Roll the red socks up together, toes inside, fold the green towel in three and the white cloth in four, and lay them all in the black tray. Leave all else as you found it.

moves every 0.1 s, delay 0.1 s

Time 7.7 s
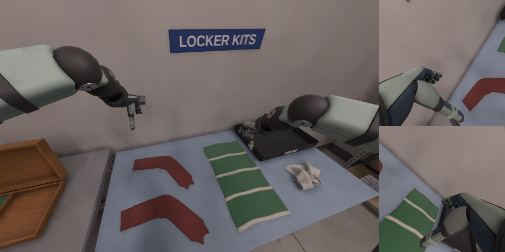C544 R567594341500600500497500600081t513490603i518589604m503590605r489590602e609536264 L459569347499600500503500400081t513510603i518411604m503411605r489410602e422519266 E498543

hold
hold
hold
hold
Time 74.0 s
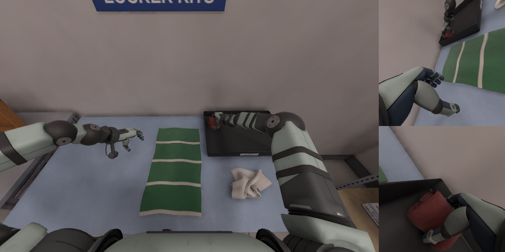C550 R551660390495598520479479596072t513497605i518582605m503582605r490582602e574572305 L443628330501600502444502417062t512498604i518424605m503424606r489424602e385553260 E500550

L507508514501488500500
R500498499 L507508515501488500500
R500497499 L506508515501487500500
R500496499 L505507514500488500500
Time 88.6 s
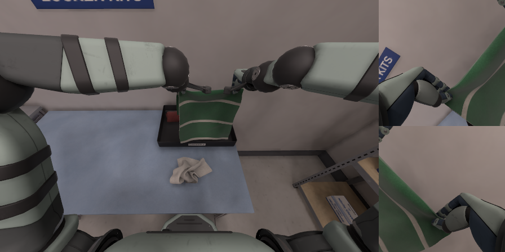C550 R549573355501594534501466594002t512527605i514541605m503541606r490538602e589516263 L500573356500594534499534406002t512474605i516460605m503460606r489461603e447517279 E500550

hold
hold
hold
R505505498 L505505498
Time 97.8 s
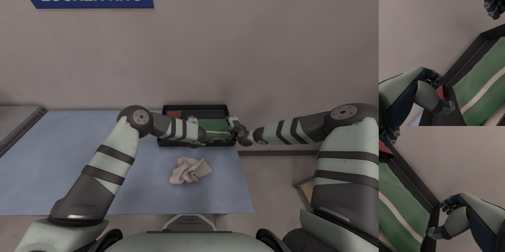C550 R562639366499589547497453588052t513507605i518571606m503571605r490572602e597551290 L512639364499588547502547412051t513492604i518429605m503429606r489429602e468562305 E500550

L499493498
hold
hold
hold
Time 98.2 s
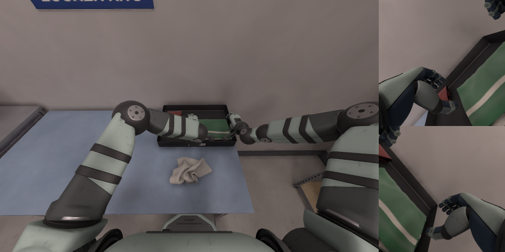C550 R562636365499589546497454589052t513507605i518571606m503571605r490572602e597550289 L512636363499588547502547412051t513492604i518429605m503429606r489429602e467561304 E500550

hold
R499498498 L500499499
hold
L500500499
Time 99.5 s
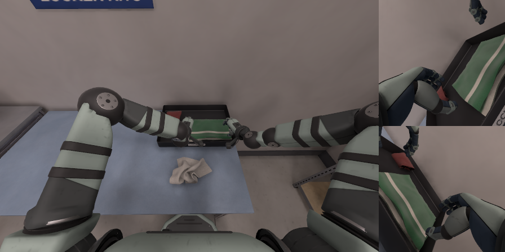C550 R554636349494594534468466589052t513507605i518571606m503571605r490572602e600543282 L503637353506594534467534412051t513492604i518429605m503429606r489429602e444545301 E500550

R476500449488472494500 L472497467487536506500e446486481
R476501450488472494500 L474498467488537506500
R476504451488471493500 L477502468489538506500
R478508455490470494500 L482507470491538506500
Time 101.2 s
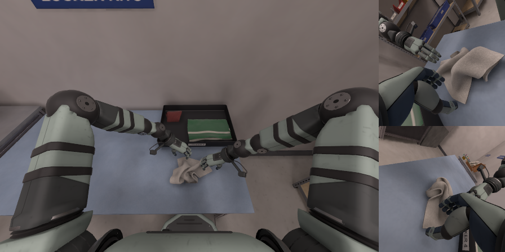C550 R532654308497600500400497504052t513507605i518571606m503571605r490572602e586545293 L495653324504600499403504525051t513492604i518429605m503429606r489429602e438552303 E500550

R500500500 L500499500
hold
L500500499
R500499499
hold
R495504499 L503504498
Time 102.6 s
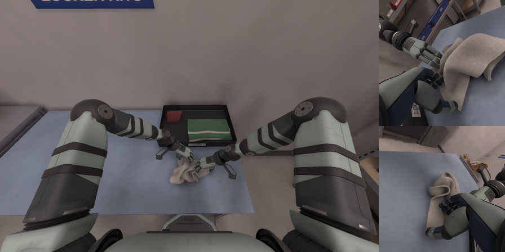C550 R525664310495600501400495503052t512507605i518571606m503571605r490572602e581556300 L500664324504600499403504525051t512492604i518429605m503429606r489429602e442561306 E500550

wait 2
L500501499
Lt500501501
Rt501502500 L500502499
Lm500499499
L499502499
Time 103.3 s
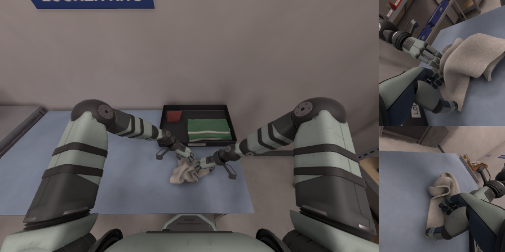C550 R525664310495600501400495503051t512507604i518571606m503571605r490572602e581556300 L500664324504600499403504525052t512493605i518429605m503429605r489429602e443561306 E500550

Li500501500m500501500r500501500
Rm501501501 Lt501495500i500504500m500503500r500504500
Lt501489499i500507500m500504500r500506500
Lt501486499i500508500m500504500
Rt500504500i500498500m500498500r500497500 Lt501486498i500508499m500505500r500505500
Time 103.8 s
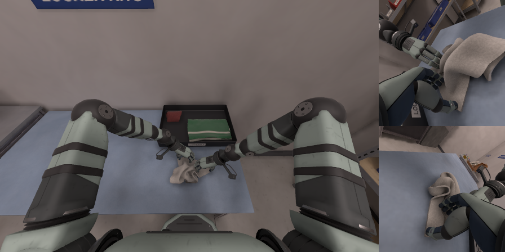C550 R525664310495600501400495503051t513507604i518571606m504571605r490572602e581556300 L500664324503600499403503525044t513489605i518433605m503432605r489433602e443561306 E500550

Rt500505500i500496500m500495500r500495500 Lt501487498i500508499m500507500r500507500
Rt500505500 Lt501489498i500508499m500508500r500508500
Rt500505500i500495500m500495500r500495500 Li500507499m500507499r500507500
Rt500504500i500495500m500495500r500495500 Lt500494499i500507499m500506499r500506500
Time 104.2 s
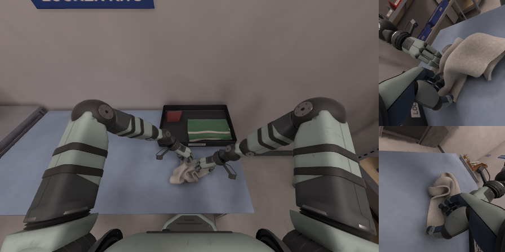C550 R525664310495600501400495503044t513511604i518568606m504568605r490567602e581556300 L500665324504600499403504525021t514474603i518442605m503439605r489441603e443561306 E500550

Rt500504500i500495500m500495500r500495500 Lt500495499i500506499m500506499r500505500
R501503499t500504500i500494500r500495500 L499502499t500495499i500505499m500505500r500505500
Rt500504500i500494500m500496500r500495500 Lt500496499i500504499m500504500r500504500
R501502499t500504500i500494500m500496501r500495500 Lt500496499m500503500r500503500
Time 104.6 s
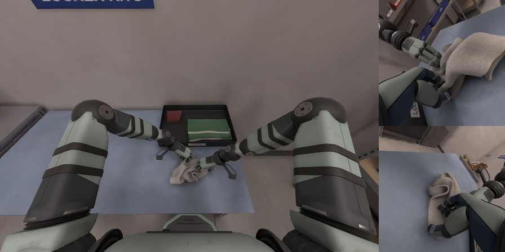C550 R525664310495600501400495503036t513514604i518562606m504564605r490562602e581556300 L500665324504600499403504525009t514469602i518448603m503446604r489447603e443561306 E500550

Rt500504500i500494500m500496501r500495500 Li500504500m500503500r500503500
Rt500504500i500494500m500496501r500495500 L500502500t500497499
Rt500504500i500494500m500495500r500495500 Lr500502500
Rt500505500i500494500m500495500r500495500 Lt500496499i500504499m500502500r500502500
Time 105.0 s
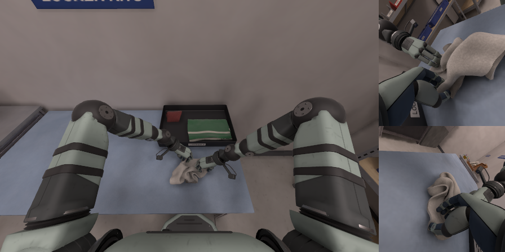C550 R524664310495600501400495503026t512518604i518555606m504560605r490556602e581556300 L500665324504600499403504525005t514468602i518450604m503449603r489450603e443562307 E500550

Rt500505500i500493500m500495500r500495500 Lt500495499m500502500
Rt500505500i500493499m500496500r500495500 Lr500502500
Rt500505500i500493500m500496501r500495500 Li499504499m500502500
R502503498t500505500i500493500m500496501r500495500 L499502499
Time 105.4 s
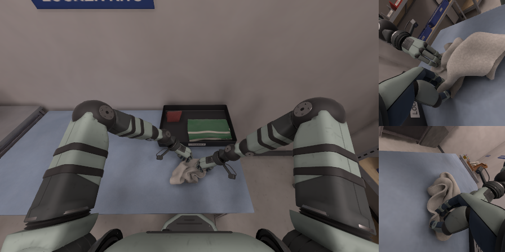C550 R525664310495600501400495503015t512523605i518547606m504555604r490550602e581556300 L500665324504600499403504525005t514467602i518451604m503450604r489452603e443562307 E500550

Rt500505500i500494499m500496501r500495500 Lt500495498i499505499m500503500
Rt500506500i500493498m500496501r500495500 Lt500494498r500501500
R502503499t500507499m500496500r500494500
Rt500508499m500496500r500494500 Li500505499r500501500
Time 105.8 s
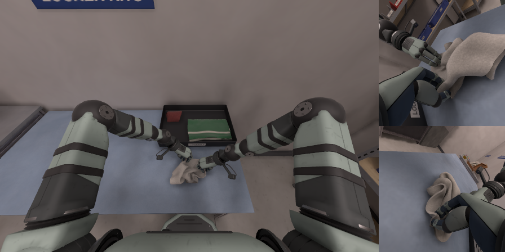C550 R524664310495600501400495503007t512526605i519542606m504550605r490545603e581556300 L500665324504600499403504525004t513468602i517451604m503451604r489453603e443562307 E500550

R502502499t500503499m500496500r500494499 Lt500493498r500501499
Rm500496501 Lm500503500
R502503499m500496501r500497499 Li500506498r500501500
Rm500496500 L499502500r500501500
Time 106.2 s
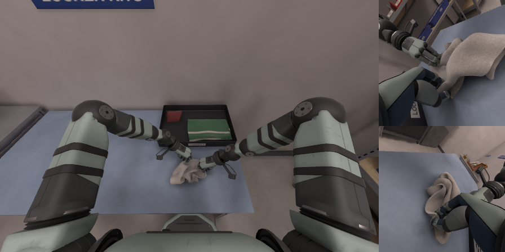C550 R525664310495600501400495503005t512526605i519541605m504545605r489540602e581556300 L500665324504600499403504525004t513468602i517451605m503452604r489454602e443561307 E500550

Rt501505499m500501500 Lt500492497m500503499r500502500
Rt501511497i498493497m500500499 L499502499
Rt502517495i498491496m500498499
R502502499t502519494i498489495m500497499
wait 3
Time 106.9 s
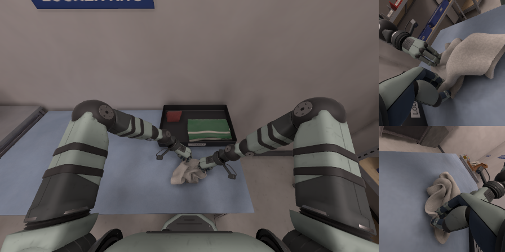C550 R525664310495600501400495503002t512528605i519541605m504544604r489539602e581556300 L500665324504600499403504525004t514468602i518451605m503452604r489456602e443561307 E500550

R503496499 L498495500
R504487499 L496487500
R505475499 L495475500
R506466498 L494465500
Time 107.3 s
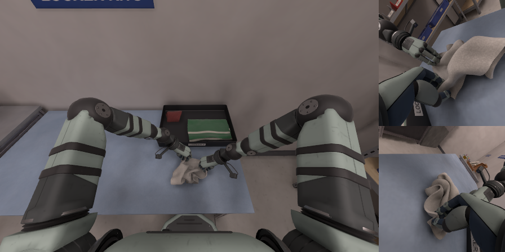C551 R526659309496600500400496503002t512528605i519541605m503544605r489539602e582550297 L499660323504600499403504525004t514468602i518451605m503452604r489456602e441556304 E500550

R505460501500498499500 L492459500
R504458506500496499500 L490457500
R502456514500492499500 L487456502500501501500
R500455520500490498500 L485454503
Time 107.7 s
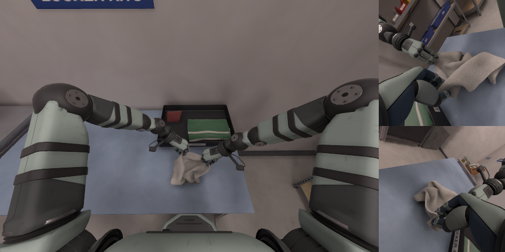C550 R528641313496600500400496497002t512528605i519541605m503544605r489538602e583536290 L494642325503600499403503526004t514468602i518451605m503452604r489456602e437543299 E500550

R499454524500489497500 L484453503500501502500
R498454524500488498500 L484453503
R499453526500489498500 L485452506500501502500
R499455527500491498500 L487455511
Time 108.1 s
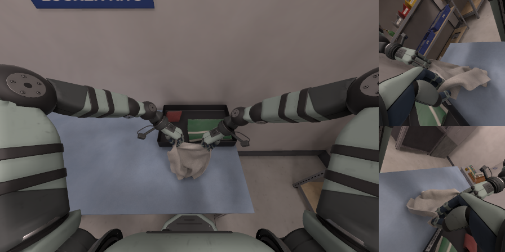C550 R528622324500600500402500480002t512528605i519540605m503545605r489538602e579528285 L488622327501600500404501527004t514468602i518451605m503452604r489456602e432531290 E500550

R500459529500495499500m500496498 L492458519i500507498
R500463531500498500500 L496462525500500501500
R501472526500499500500 L498471524
R501481518 L499481517
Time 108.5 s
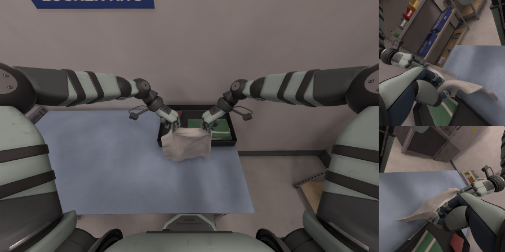C550 R527606336500600500403500475002t512528605i519540605m503546606r489538602e578528285 L486606336500600500404500527004t514467602i518450605m503452604r489456602e432528288 E500550

R501490508 L499490508m501503499
Lt500492498
hold
Li499509497m500503499r500501500
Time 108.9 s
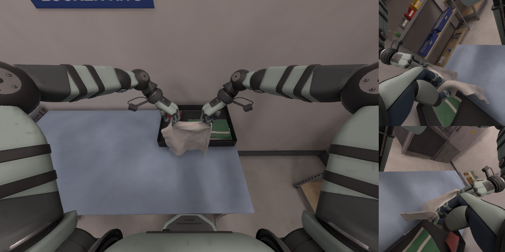C550 R527603338500600500403500475002t512528605i519540605m503546606r489538602e577528286 L486603339500600500404500527003t514467603i518450605m504452604r489456602e432529288 E500550

Lt500491497i499510497m500504499
hold
R502507500 L500507500r500501500
R502515500500501500500 L500515501
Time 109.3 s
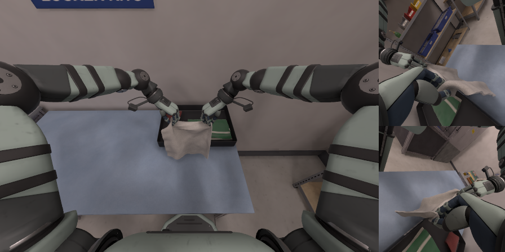C550 R527604338500600500403500475002t512528605i519540605m503546606r489538602e577528286 L486604339500600500404500527003t514467603i518450606m504453605r489457602e432529288 E500550

R502523494 L500522495r500501500
R502527484 L500526485m500504498r500501500e496505503
R502526472500501500500 L500526473501500500500e494500498
R501523463 L500524463
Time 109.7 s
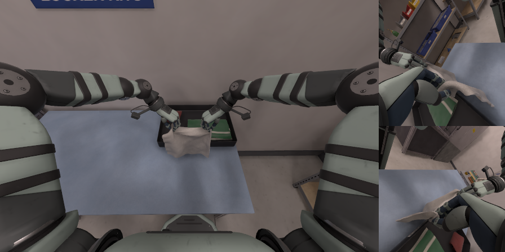C551 R528614332500600500403500475002t512528605i519540605m503546606r489538602e577529286 L486614333500600500404500527003t514467603i518450606m503453605r489457602e431530288 E500550

R501521459e507495493 L500522459
R502522459 L500522460500500500500
R501524461 L500524462499500500500
R501525464498501500500 L499525465
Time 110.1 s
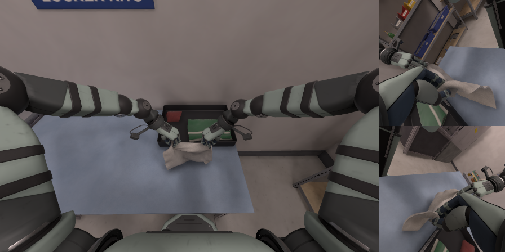C550 R527623317500600500403500475002t512528605i519540605m503546605r489538602e579526284 L486623318500600500404500527003t514467603i518450606m503453605r489457602e429527287 E500550

R501526467497501500500 L499526468498500500500
R501528468497500500500 L499528469497500500500
R501528470497500500500 L500528470496500500500
R501528471496500500500 L500528471496500500500
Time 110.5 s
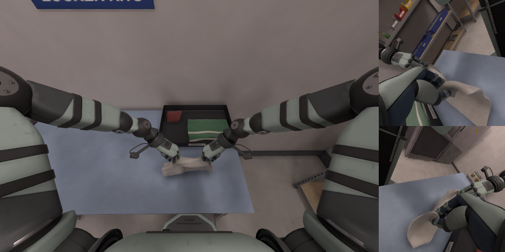C550 R527634305500600496403499476002t512528605i519540605m503546605r489538602e580529286 L486634305500600496404501527003t514467603i518450606m503453605r489457602e429530289 E500550

R501529469495501499500 L500529470495500500500
R501528469494501499500 L499529470494500500500
R501524474495500500500 L499525474494500501500
R501519479496500500500 L499520479496500501500
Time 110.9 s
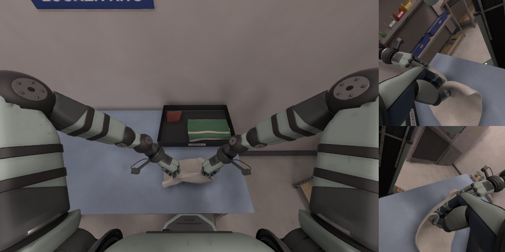C550 R527645293500599488403497476002t512529605i519540605m503546605r489538602e579536292 L486645294500599488404503527003t514467603i518450606m503453605r489457602e430537294 E500550

R501511487497500500500 L500512487498500500500
R501505493 L499505493499500500500
hold
hold
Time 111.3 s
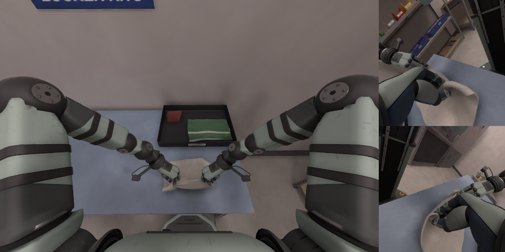C550 R527647290500599486403496476002t512529605i519540605m503546605r489538602e578539293 L485648291500599486404504527003t514467603i518450606m503453605r489457602e430540296 E500550

R501494504502501499500 L500494505501500500500
R501486512503501499500 L500486512503500500500
R501475521505500500500 L499475521505500501500
R501467528507500500500 L499467528507500501500
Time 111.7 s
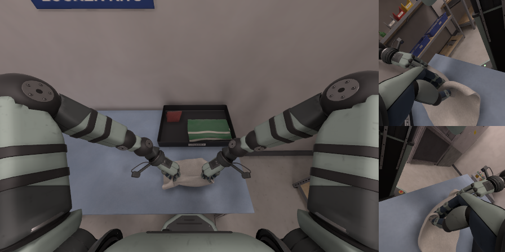C550 R527642295500599489403497476002t512529605i519540605m503546605r489538602e579534290 L486642296500600490404503527003t514467603i518450606m503453605r489457602e430535293 E500550

R501462532508500500500 L500461533507500501500
R501461533507501500500 L500461533506500500500
R501461535505501500500 L499461535505500500500
R501463537 L499463536
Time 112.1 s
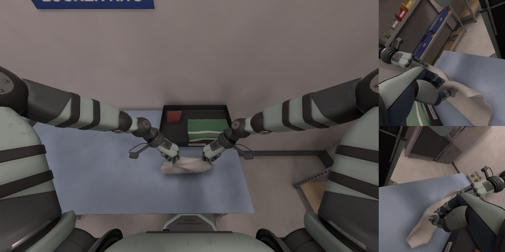C550 R527626310500600499403500476002t512529605i519540605m503546605r489538602e580525282 L486626311500600499404500527003t514467603i518450606m503453605r489457602e429527286 E500550

R501463539501500499500 L499463539
R501465539 L499465540
R500468540 L499468540
R501473539 L499473539
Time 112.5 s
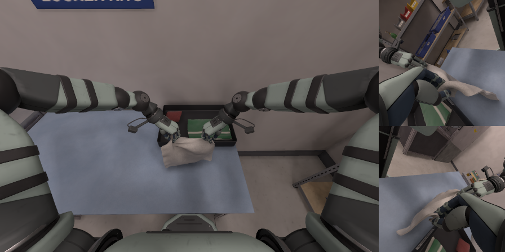C550 R528611327501600500403501476002t512529605i519540605m503546605r489538602e579525282 L486611328500600499404500527003t514467603i518450606m503453605r489457602e430526285 E500550

R501480532 L499480532501500501500
R501487522 L499487522
R501493511 L500493510
hold
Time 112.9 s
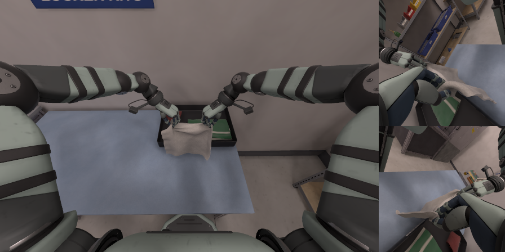C551 R528604338501600500403501476002t512529605i519540605m503547606r489538602e577528285 L486604338500600500404500527003t514467603i518450606m503453605r489457602e432528288 E500550

hold
hold
hold
hold
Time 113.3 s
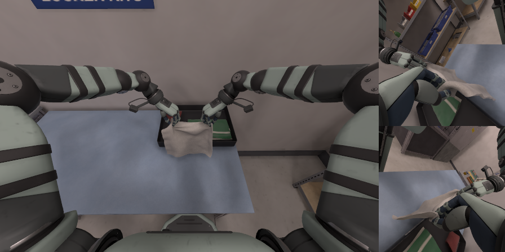C550 R528604338501600500403501476002t512529605i519540605m503546606r489538602e577528285 L486604339500600500404500527003t514467603i518450606m503453605r489457602e432528288 E500550

hold
hold
hold
hold
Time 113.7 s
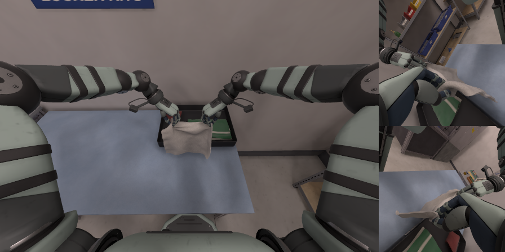C550 R528604338501600500403501476002t512529605i519540605m503546606r489538602e577528285 L486604338500600500404500527003t514467603i518450606m503453605r489457602e432528288 E500550

hold
L499501499
hold
hold
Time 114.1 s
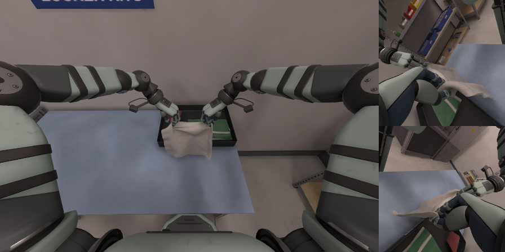C550 R528604338501600500403501476002t512529605i519540605m503546606r489538602e577528285 L486604339500600500404500527003t514467603i518450606m503453605r489457602e432529288 E500550

hold
hold
hold
hold
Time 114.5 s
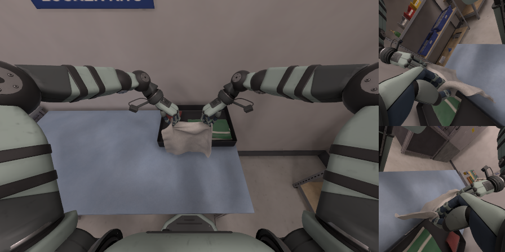C550 R528604338501600500403501476002t512529605i519540605m503546606r489538602e577528285 L486604339500600500404500527003t514467603i518450606m503453605r489457602e432529288 E500550

hold
hold
hold
hold
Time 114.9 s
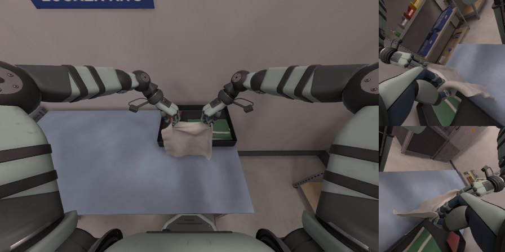C550 R528604338501600500403501476002t512529605i519540605m503546606r489538602e577528285 L486604339500600500404500527003t514467603i518450606m503453605r489457602e432529288 E500550

hold
hold
hold
hold
